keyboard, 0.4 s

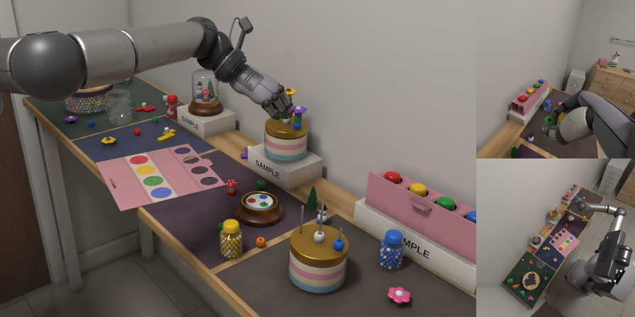R 86 356 854, 50 79 35, 58 0 -82, 5, tips 13 26 104, 13 50 105, 5 37 53, -9 36 47. Base. Camera 609, 0 47 88, 100 -1 0

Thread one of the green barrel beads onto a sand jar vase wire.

> w1 x5 thumb -1 1 -1 index 0 1 1 middle 0 1 -1 B 3 -10 -8.7
